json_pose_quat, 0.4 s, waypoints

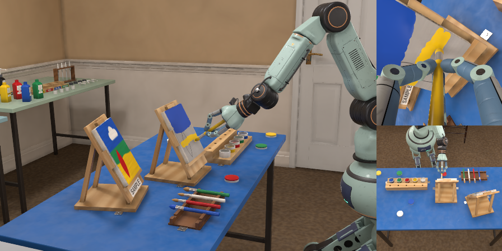R 547 52 171, 78 -23 -58, -56 14 -81, 6, tips 0 -12 145, 10 5 145, -9 4 145. Base. Camera 427 1634 608, 12 -96 -25, -99 -12 -1
{"arm": {"position": [0.547, 0.052, 0.171], "rotation": [0.270, -0.540, 0.707, -0.369], "gripper": 0.006, "thumb": [0.000, -0.012, 0.145], "index": [0.010, 0.005, 0.145], "middle": [-0.009, 0.004, 0.145]}, "base": [0.000, 0.000, 0.000]}

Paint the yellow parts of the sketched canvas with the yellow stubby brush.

{"arm": {"position": [0.562, 0.105, 0.172], "rotation": [0.271, -0.541, 0.706, -0.368], "gripper": 0.011, "thumb": [0.000, 0.012, 0.130], "index": [-0.010, -0.012, 0.128], "middle": [0.008, -0.011, 0.132]}}
